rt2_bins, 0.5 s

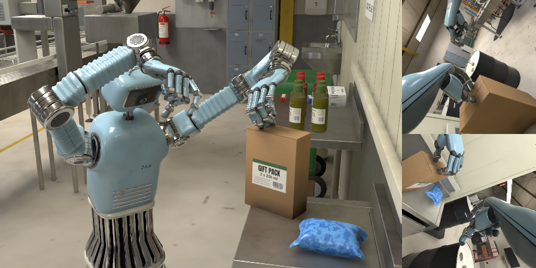R 558 -41 302, 35 -39 -85, 89 41 18, 33, tips 18 49 128, 16 128 128, 7 69 80, -10 63 72, -21 61 62. L 616 206 249, 43 5 -90, -29 95 -9, 22, tips 16 -69 127, 25 -109 127, 6 -108 127, -11 -108 122, -28 -111 106. Camera 1604 -605 618, -82 49 -30, 52 85 -1

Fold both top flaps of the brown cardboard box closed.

0 128 128 128 128 128 128 178 128 128 128 128 128 128 128 128 128 128 128 128 128 128 128 128 128 128 129 129 128 205 128 127 127 128 127 128 128 126 128 128 126 128 128 126 128
